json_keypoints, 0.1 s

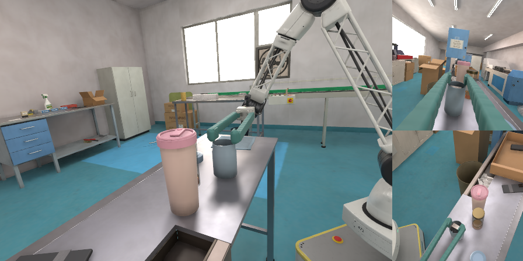R 700 -178 149, 70 71 -7, 71 -70 3, 57. Camera 964 440 348, -25 -93 -25, -96 28 -9
{"arm": {"points": [615.9, -262.8, 157.2, 672.8, -150.7, 148.0, 727.6, -204.8, 150.0]}}

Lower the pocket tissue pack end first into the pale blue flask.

{"arm": {"points": [614.9, -263.2, 167.4, 667.1, -146.5, 157.7, 731.1, -209.8, 160.0]}}
